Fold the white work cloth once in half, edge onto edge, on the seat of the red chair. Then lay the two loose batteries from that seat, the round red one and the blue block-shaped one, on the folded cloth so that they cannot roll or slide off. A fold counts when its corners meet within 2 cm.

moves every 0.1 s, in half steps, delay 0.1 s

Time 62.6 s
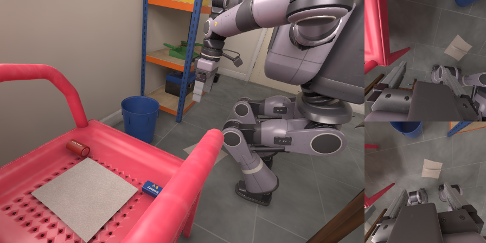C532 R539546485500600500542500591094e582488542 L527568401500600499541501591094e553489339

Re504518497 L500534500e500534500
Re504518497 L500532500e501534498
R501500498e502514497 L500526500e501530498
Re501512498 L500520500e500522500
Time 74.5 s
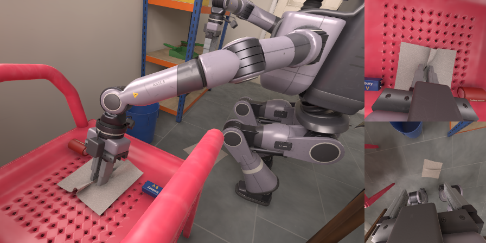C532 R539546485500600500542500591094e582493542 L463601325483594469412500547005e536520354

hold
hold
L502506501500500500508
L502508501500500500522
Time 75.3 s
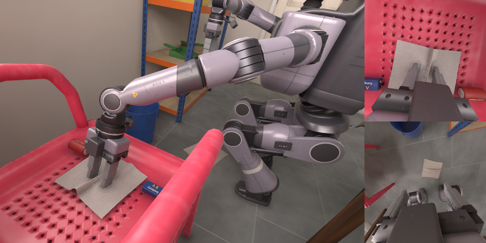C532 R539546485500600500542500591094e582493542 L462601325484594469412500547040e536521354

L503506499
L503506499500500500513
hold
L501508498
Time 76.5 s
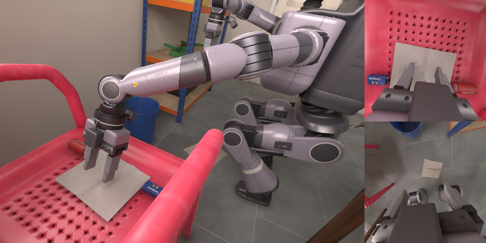C532 R539546485500600500542500591094e582493542 L463593325484594470412500548055e538517351

hold
hold
hold
L508502511
L516504525
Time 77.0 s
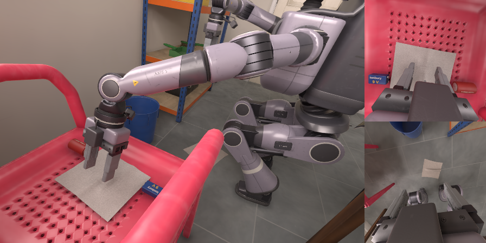C532 R538546485500600500542500591094e582493542 L463594326484594470412500548055e539516350

L523508533
L523512536
L520518530
L515522522
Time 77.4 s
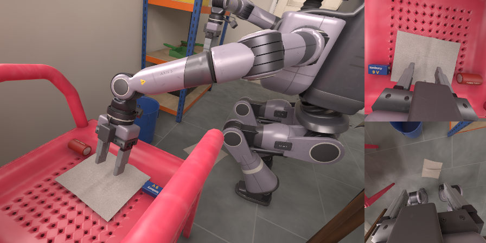C532 R538546485500600500542500591094e582493542 L468596333484594470412500548055e542515347

L509524512500500500500
L503524504
L500520500
L500512500
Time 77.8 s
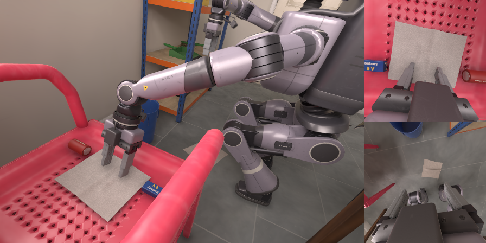C532 R538546485500600500542500591094e582493542 L469601335484594470412500548055e542516347

L500506500
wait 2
L500506500500500500490
L500506500500500500490
L500506500500500500490
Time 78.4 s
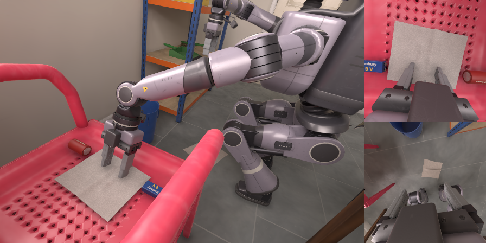C532 R539546485500600500542500591094e582493542 L469601335484594469412500547055e541517348

L500506500500500500490
L500506500500500500490
L500506500500500500490
L500506500500500500490
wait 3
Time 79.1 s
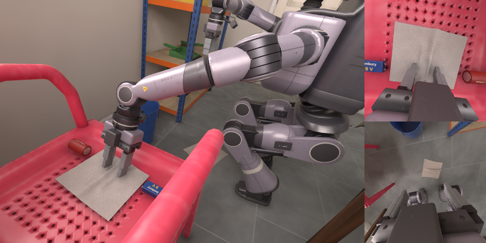C532 R539546485500600500542500591094e582493542 L469601335484594469412500547045e541517348

L500504500
L502504501500500500490
L502504501500500500490
L500504500500500500490
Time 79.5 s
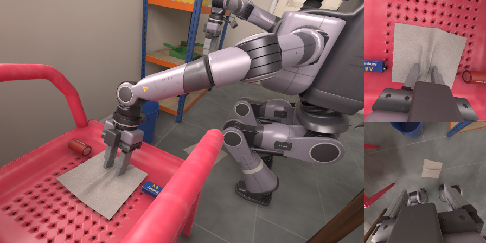C532 R539546485500600500542500591094e582493542 L469601335484594469412500547035e541517348

hold
L500504500500500500490
L502504501500500500490
L502504501500502500490
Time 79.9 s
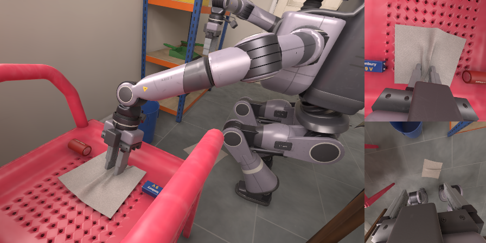C532 R539546485500600500542500591094e582493542 L469601335484594469412500547015e541517348

L501504498501502498493
L501504498501500498493
hold
L502504501500500500495
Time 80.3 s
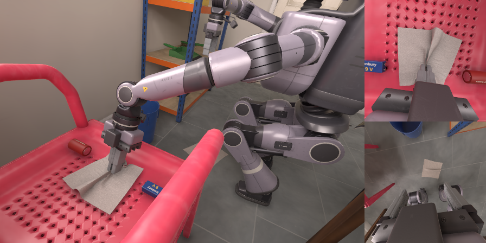C532 R539546485500600500542500591094e582493542 L469601335484594469412500548004e541517347

hold
L500506500500500500511
hold
L500506500500500500524
hold
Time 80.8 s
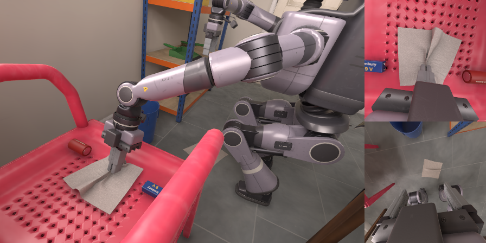C532 R539546485500600500542500591094e582493542 L469601335483594469412500547017e541517347

L503506499501500498513
hold
L503506499500500500514
hold
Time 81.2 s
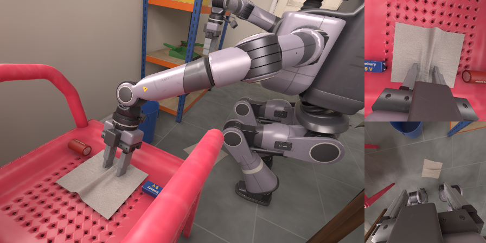C532 R539546485500600500542500591094e582493542 L469601335484594470412500547052e541517347

L501506498500500500514
hold
hold
hold
L500488496e499490497
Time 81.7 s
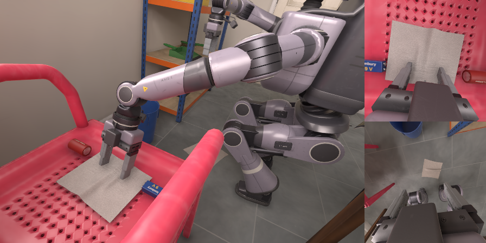C532 R539546485500600500542500591094e582493542 L469601335484594469412500547067e541517348

L495470488500500500490
L483460472500500500490
L476462457500500500487
L477470460
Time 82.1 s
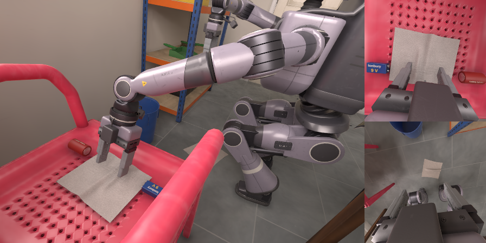C532 R538546485500600500542500591094e582493542 L467595330484594469412501547068e541515348

L483480470
L491490483
hold
hold
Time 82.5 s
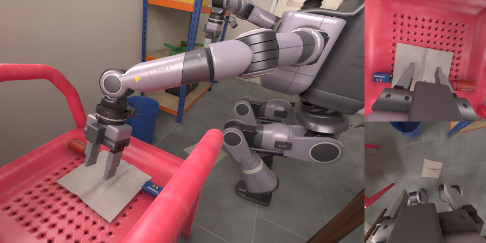C532 R539546485500600500542500591094e582493542 L464591325484594469412500547055e540515349

hold
hold
hold
L503516499504500497500
L504530497506498497500
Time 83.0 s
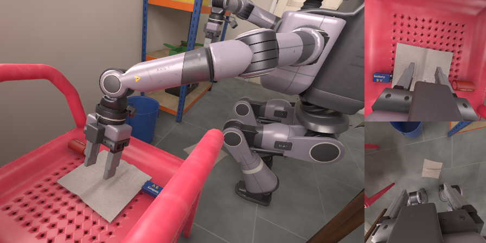C532 R539546485500600500542500591094e582493542 L464592325484594470412500547055e539516350

L505538498509498496500
L505536498509498496500
L503530499
L500524500
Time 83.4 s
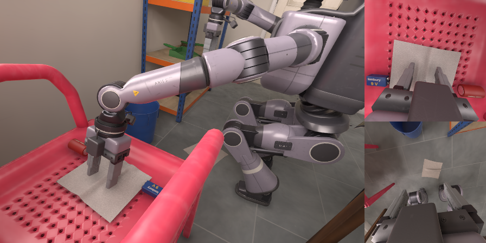C532 R538546485500600500542500591094e582493542 L465600324487596475411500546055e537520353

L500518500
L500514500
hold
hold
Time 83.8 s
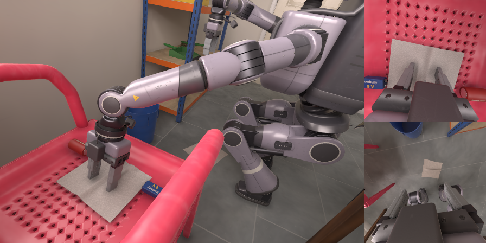C532 R539546485500600500542500591094e582493542 L465601324487596475411500546055e537522354

L500508500500500500490
L500506500500500500490
L500506500500500500490
L500508500
hold
L502506501500500500490
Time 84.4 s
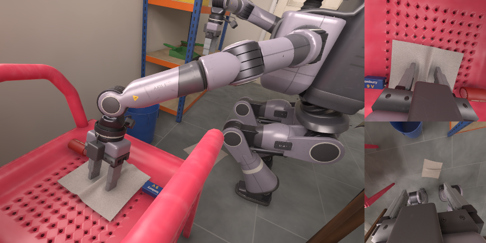C532 R539546485500600500542500591094e582493542 L465601324487596475411500546045e536522354

L502506501500500500490
L502508501500500500490
L502506501500500500490
L500506500500500500490
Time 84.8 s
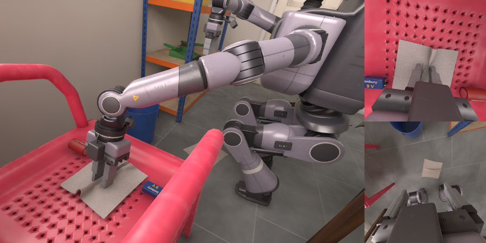C532 R539546485500600500542500591094e582493542 L465601324487596475411500546025e537522354

L500506500500500500490
L502506501500500500493
L503506499500500500493
L501506498500500500495
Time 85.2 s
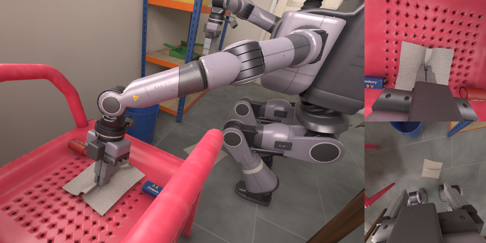C532 R539546485500600500542500591094e582493542 L465601325487596475411500546006e537522354

hold
hold
hold
L503494499
L503478499
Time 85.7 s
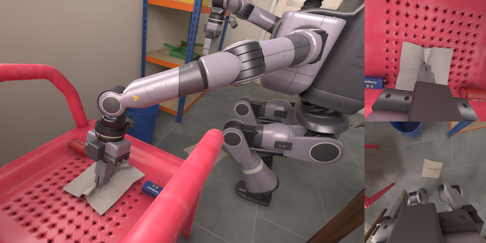C532 R539546485500600500542500591094e582493542 L465601325487596475411500546003e537521353

L501458498
L500446500
L498440499e511464485
L498436499e510468487
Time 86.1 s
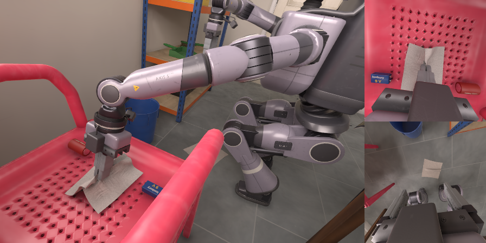C532 R538546485500600500542500591094e582493542 L465592325487596475411500546003e539515350

L501436498e513476484
L508440498e518480480
L525454496e535482467
L543472492
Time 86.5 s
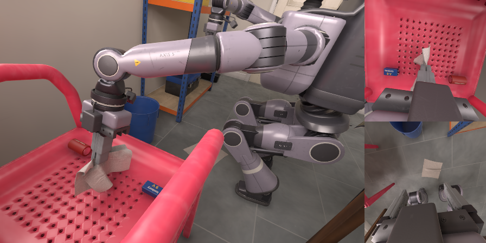C532 R538546485500600500542500591094e582493542 L466578324487596475411500546003e544510344

L552490488
L554500489500502500500
L546504491
L533504493500500500500
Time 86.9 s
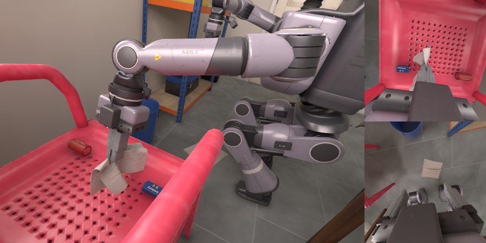C532 R539546485500600500542500591094e582493542 L478577322487596475411500546003e556512335

L518502496
hold
hold
hold
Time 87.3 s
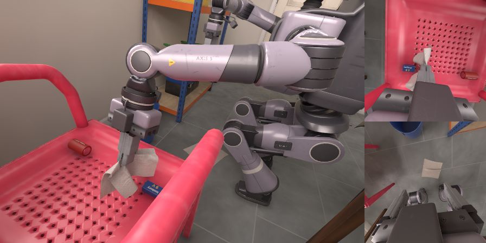C532 R538546485500600500542500591094e582493542 L481577322487596475411500546003e559512334

hold
L493514505
L483528509497500501500
L476540514
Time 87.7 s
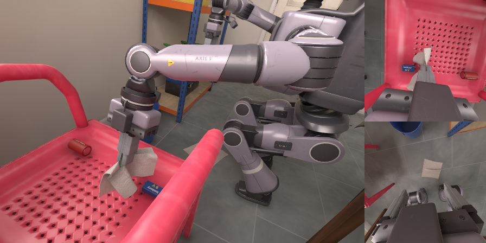C532 R539546485500600500542500591094e582493542 L480579322487596475411500546003e556512335

L470544517496500500500
L464542519495500502500
L461536521494500503500
L460534523492500502500
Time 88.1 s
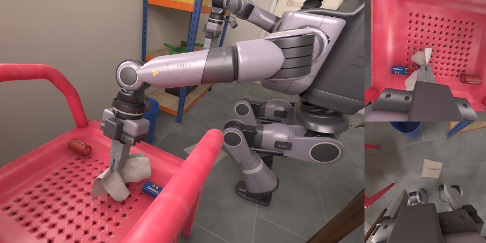C532 R538546485500600500542500591094e582493542 L473588326487595471411501546003e547512342

L456532526490500501500
L456530526490500501500
L457528524492500502500e453516559
L458524522495500502500
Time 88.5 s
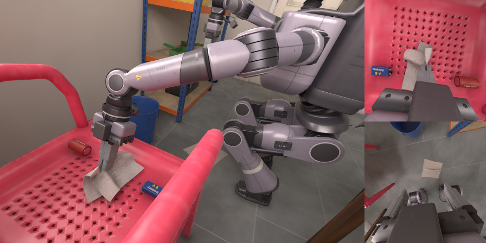C532 R538546485500600500542500591094e582493542 L463595331486592465411504546003e536516354

L461518520495500502500
L470514517495500502500
L477510512
L487504507
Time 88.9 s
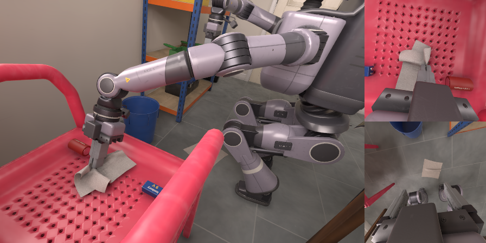C532 R538546485500600500542500591094e582493542 L455598335485591461411505546003e530522365

L496502503
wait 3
L500500500500500500517
hold
hold
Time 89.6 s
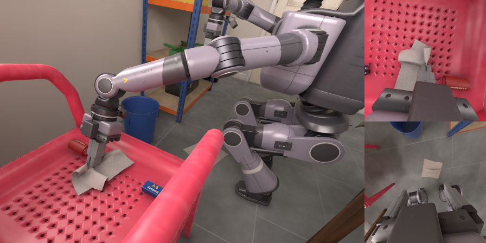C532 R538546485500600500542500591094e582493542 L454599336485591461411505546003e529523366

hold
hold
hold
L500496500
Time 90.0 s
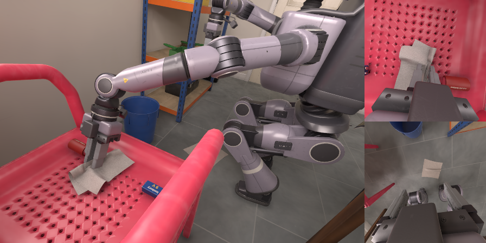C532 R538546485500600500542500591094e582493542 L454599336485591461411505546020e529523366

L496486503
L491474504
L487462507
L484456507
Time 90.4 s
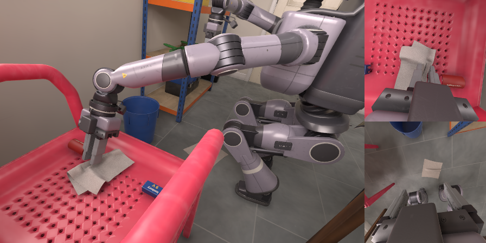C532 R538546485500600500542500591094e582493542 L453593337485591461411505546020e529520367

L486462508
L490474506
L495486502
hold
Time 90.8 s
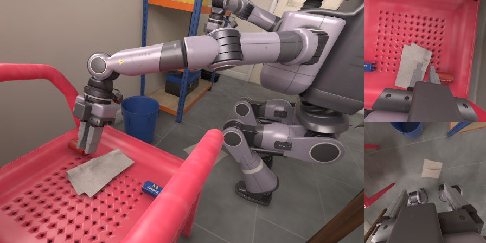C532 R538546485500600500542500591094e582493542 L450587338485591461411505546020e528519369

L500500500
hold
L499502497498502499503
L499506486496508503500
L498510471496514507511
L498512458495520509500
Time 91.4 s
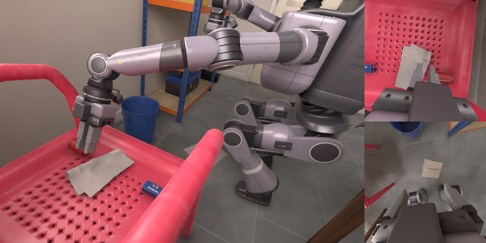C532 R538546485500600500542500591094e582493542 L450588336482590460413505549020e529518365

L496516454494526510514
L497516452493530512500
L496516454492532514500
L495516456494530515500
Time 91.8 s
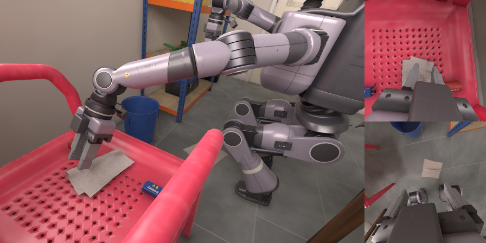C532 R538546485500600500542500591094e582493542 L450591326467586461425501566034e535518355

L496518461496526511500
L498520471497520510500
L497520485498514508500e506508494
L498512492e499504502
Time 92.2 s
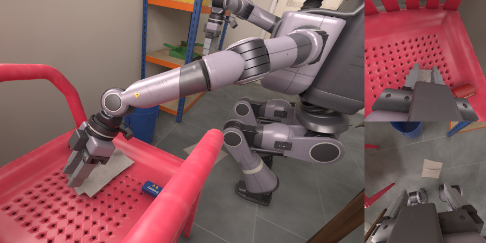C532 R538546485500600500542500591094e582493542 L449595318453581465438498578034e539521351

Le500498504
hold
hold
L501514503
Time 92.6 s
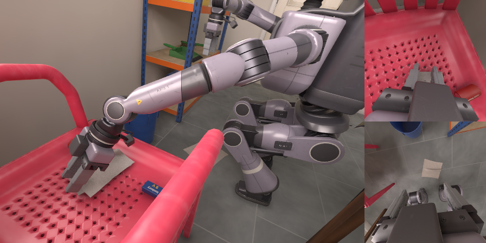C532 R538546485500600500542500591094e582493542 L449596318452581466439498579034e538520352

L501526503
L499526502
L499518502
L501514503
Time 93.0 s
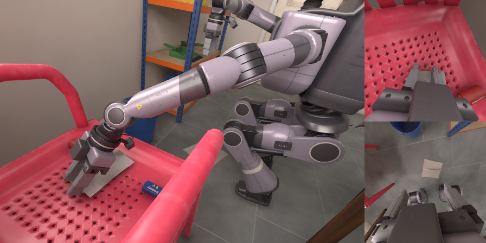C532 R539546485500600500542500591094e582493542 L448599318452580465439498579034e537523354

hold
hold
L503512504503500499505
L503512504503500499510
L500512504
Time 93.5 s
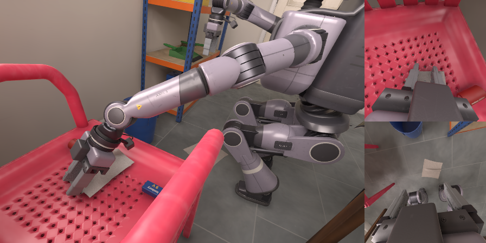C532 R539546485500600500542500591094e582493542 L448599318452580465439497579034e537523354

L499512506501502498514
L498514508
L501514507
L501514507501500498500
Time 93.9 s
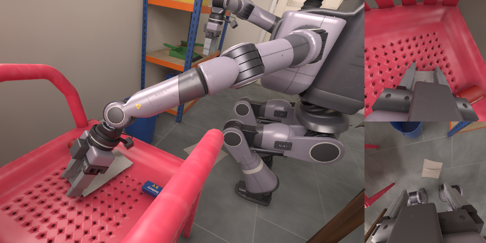C532 R539546485500600500542500591094e582493542 L448599319452580465439498579048e537524355

L498514508
hold
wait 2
L501512507503500499504
L501512507503500499508
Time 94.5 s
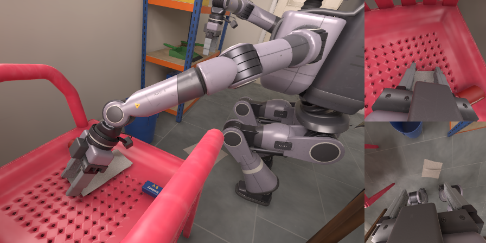C532 R539546485500600500542500591094e582493542 L447599319452580464439499579048e536524355

hold
L500512509
L501514507
L500512509499502497500
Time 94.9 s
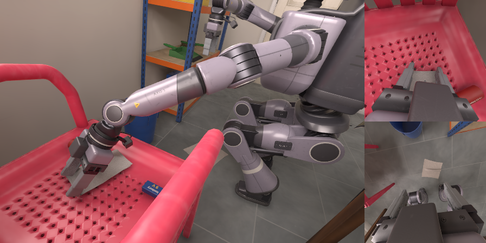C532 R539546485500600500542500591094e582493542 L447599319452580464439499579056e536524356

L500510509492502493500
L500504509485500489490
L502506505487500490500
hold
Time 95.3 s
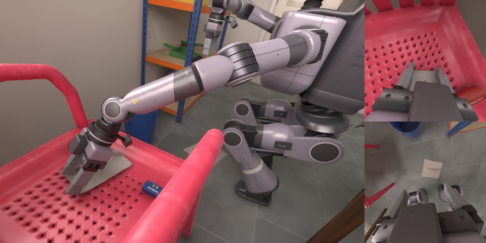C532 R539546485500600500542500591094e582493542 L447599320455579458439507579056e534524359

hold
L503508502499500497493
L501508503
L499508506499500497491
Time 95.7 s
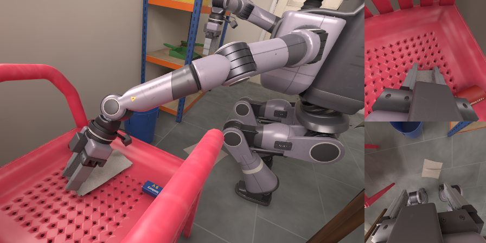C532 R539546485500600500542500591094e582493542 L446599321456579458439508579039e534524359

L497510510
L497510510
L496510511
L496510511
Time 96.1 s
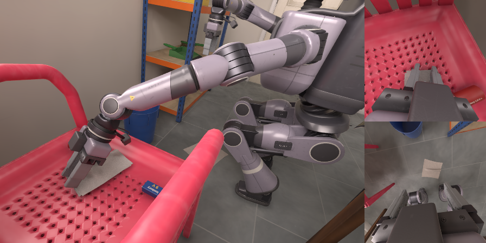C532 R539546485500600500542500591094e582493542 L445599322456579457439508579030e533525361

hold
hold
hold
L503512504509500505500
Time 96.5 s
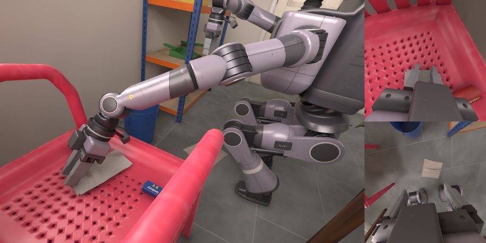C532 R539546485500600500542500591094e582493542 L445599323456579457439508579030e532526362

L503512504516500511506
L503510502514502508500
L501508503506502501512
L500510504
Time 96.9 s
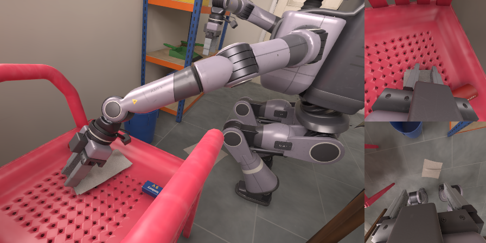C532 R539546485500600500542500591094e582493542 L444599323451579464439498580042e535524357

L500512504501500498506
L499512506
L498512508501500498506
L497512510
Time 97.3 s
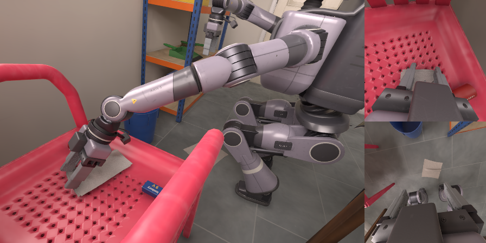C532 R539546485500600500542500591094e582493542 L444599324451579463439499579054e534525359

L499512511501500498505
L499512511
L497512510
L496512511
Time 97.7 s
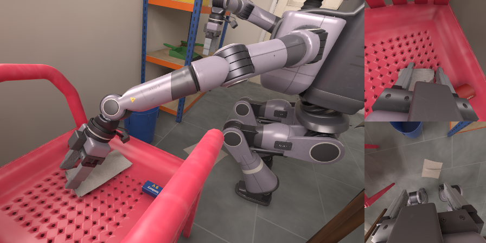C532 R539546485500600500542500591094e582493542 L443599325452579463439500579059e533526360

L498512512
hold
hold
hold
L501494507
